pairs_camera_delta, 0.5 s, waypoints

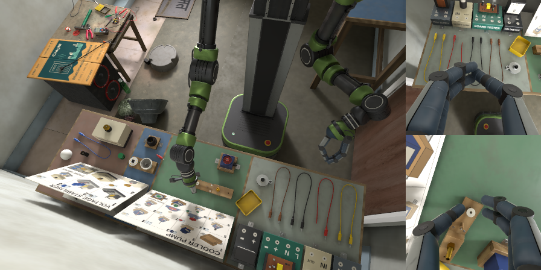R -50 223 1072, 6 38 92, -26 -89 38, 25, tips 0 -22 145, 12 21 147, -12 21 146. L 480 91 867, -14 90 41, -94 -25 23, 0, tips 0 6 144, 12 -2 146, -12 -3 146. Base. Camera 1912, -12 -39 -91

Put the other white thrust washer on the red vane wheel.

R: position x=+9 y=+5 z=+9 rotation rx=-0.1 ry=-0.1 rz=+0.1 grip=+1 thumb thumb_x=+0 thumb_y=+0 thumb_z=+0 index index_x=+0 index_y=-1 index_z=+1 middle middle_x=+0 middle_y=+0 middle_z=-1 | L: position x=+0 y=+0 z=+0 rotation rx=+0.3 ry=+0.3 rz=+0.2 thumb thumb_x=+0 thumb_y=+0 thumb_z=+0 index index_x=+0 index_y=+1 index_z=+0 middle middle_x=+0 middle_y=+0 middle_z=-1 | base forward=+0 left=+0 turn_left=+0.0
